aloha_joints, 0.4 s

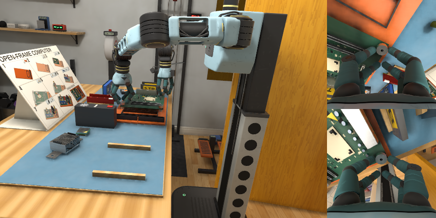R joints 89 50 -113 134 -103 72 22, 299 -134 58, -7 4 -100, -45 -90 0, 25, tips 18 -20 131, 19 21 131, -19 9 127, -19 -10 127. L joints 90 19 -109 84 92 -66 -90, 498 37 57, 3 -8 -100, 90 44 0, 24, tips 18 21 131, 19 -19 131, -19 -10 127, -19 8 127. Torso joints 749. Base. Camera 289 1030 396, 1 -94 -35, -100 -4 6
[1.569, 0.335, -1.907, 1.464, 1.606, -1.151, -1.568, 0.22, 0.018, 0.021, 0.131, 0.019, -0.019, 0.131, -0.019, -0.010, 0.127, -0.019, 0.008, 0.127, 1.556, 0.867, -1.974, 2.331, -1.795, 1.252, 0.379, 0.22, 0.018, -0.020, 0.131, 0.019, 0.021, 0.131, -0.019, 0.009, 0.127, -0.019, -0.010, 0.127, 0.749, 0.000, 0.000, 0.000]

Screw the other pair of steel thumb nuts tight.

[1.611, 0.323, -1.962, 1.471, 1.563, -1.158, -0.448, 0.21, 0.018, 0.019, 0.131, 0.019, -0.019, 0.131, -0.019, -0.016, 0.131, -0.019, 0.015, 0.130, 1.653, 0.838, -2.066, 2.334, -1.777, 1.276, -0.682, 0.23, 0.018, -0.019, 0.131, 0.019, 0.019, 0.131, -0.019, 0.017, 0.130, -0.019, -0.017, 0.131, 0.748, 0.000, 0.000, 0.000]
